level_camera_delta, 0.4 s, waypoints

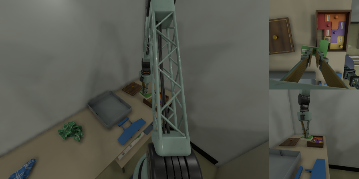R 103 743 836, 0 100 0, 61 0 -80, 14. Base. Camera 1662, 0 64 76, 100 0 0

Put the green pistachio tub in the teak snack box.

R533500505501582499486 B500500500
